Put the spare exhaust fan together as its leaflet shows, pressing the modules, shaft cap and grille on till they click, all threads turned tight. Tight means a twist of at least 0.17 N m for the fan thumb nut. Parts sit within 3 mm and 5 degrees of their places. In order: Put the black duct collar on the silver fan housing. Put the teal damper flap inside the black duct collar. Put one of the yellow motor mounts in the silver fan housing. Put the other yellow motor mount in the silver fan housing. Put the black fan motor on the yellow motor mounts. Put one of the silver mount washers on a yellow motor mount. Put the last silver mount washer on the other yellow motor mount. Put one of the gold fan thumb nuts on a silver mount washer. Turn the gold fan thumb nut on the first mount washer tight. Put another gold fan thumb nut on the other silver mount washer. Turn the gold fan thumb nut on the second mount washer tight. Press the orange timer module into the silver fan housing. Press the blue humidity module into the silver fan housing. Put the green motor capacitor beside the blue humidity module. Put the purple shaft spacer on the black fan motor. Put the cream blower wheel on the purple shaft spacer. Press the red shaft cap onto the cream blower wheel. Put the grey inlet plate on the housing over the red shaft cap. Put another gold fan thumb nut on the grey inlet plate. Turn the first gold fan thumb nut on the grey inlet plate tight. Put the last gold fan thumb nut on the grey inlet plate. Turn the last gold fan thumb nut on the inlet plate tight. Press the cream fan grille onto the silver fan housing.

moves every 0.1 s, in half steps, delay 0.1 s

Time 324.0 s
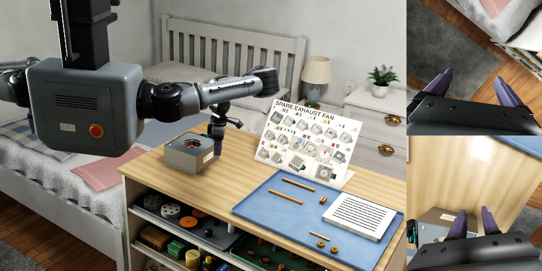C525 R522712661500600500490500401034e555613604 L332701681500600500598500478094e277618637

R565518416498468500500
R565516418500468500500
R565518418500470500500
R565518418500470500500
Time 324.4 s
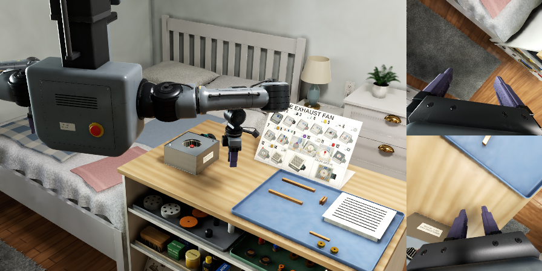C525 R536716643500600500514500401034e560618580 L332701681500600500598500478094e277618637

R565516420500468498500
R565516418500468498500
R567516418498470500500e481514411
R567516418498470500500
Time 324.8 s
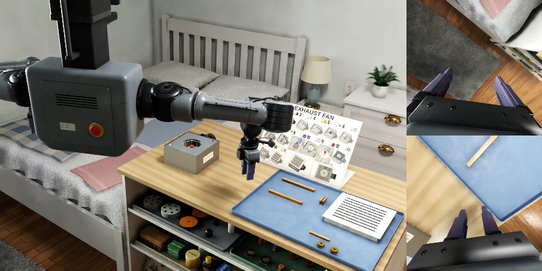C525 R551720622500600500539500408034e556625552 L332701681500600500598500478094e277618637

R567516418500468498500
R565516418500468498500
R565518418500470500500
R565516420500470500500
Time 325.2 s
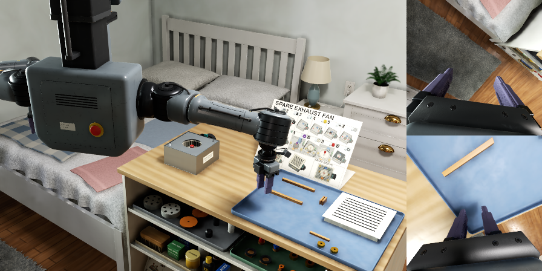C525 R564723606500600500557500418034e552625540 L332701681500600500598500478094e277618637

R565516418500470498500e476500457
R565516418500468498500e480500465
R565516418500468500500e483494473
R565516418500470500500e489494481
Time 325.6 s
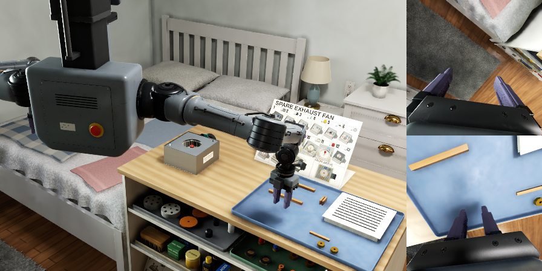C525 R580727585500600500577500436034e545624529 L332701681500600500598500478094e277618637

R565516420500470498500e493492488
R565516418498468498500e498494496
R565516418498468500500
R565516422500470500500
